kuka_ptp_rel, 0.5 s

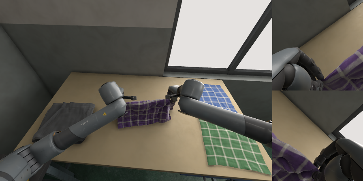R joints 43 60 -61 115 32 -62 64, 601 -150 904, 0 -1 -100, 99 14 0, 0, tips 15 44 120, 25 59 124, 6 61 124, -13 56 121. L joints 23 36 -42 118 10 -87 62, 563 129 906, 0 0 -100, -99 -14 0, 0, tips 17 -44 121, 24 -58 124, 6 -56 123, -13 -53 121. Torso joints 677. Base. Head 5 45. Camera 152 7 1435, 69 6 -72, 9 -100 0

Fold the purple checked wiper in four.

R: PTP_REL {A1 0.03, A2 0.06, A3 -0.19, A4 -0.01, A5 -0.09, A6 0.13, A7 0.13}
L: PTP_REL {A1 -0.05, A2 0.05, A3 -0.06, A4 0.06, A5 -0.02, A6 0.02, A7 0.08}
SET_torso({t1 44.0})
